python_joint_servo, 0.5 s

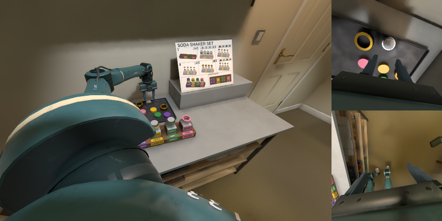R joints 114 39 -101 82 -72 97 -137, 516 -220 280, 0 0 -100, 0 -100 0, 110. L joints 60 81 -67 58 -89 82 -127, 377 667 71, 1 -2 -100, 97 -23 1, 50. Torso joints 372. Base. Head 54 40. Camera 80 69 509, 45 62 -64, 81 -59 0
right.servo_j([1.984, 0.674, -1.755, 1.429, -1.265, 1.692, -2.397])
right.gripper.move(0.110)
left.servo_j([1.054, 1.415, -1.174, 1.015, -1.556, 1.435, -2.218])
left.gripper.move(0.050)
torso.move(0.372)
base.move(0.000, 0.000, 0.000)
head.move(0.937, 0.697)

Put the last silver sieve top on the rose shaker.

right.servo_j([1.985, 0.673, -1.754, 1.428, -1.264, 1.694, -2.397])
left.servo_j([1.139, 1.287, -1.268, 0.715, -1.552, 1.407, -2.439])
head.move(0.934, 0.697)
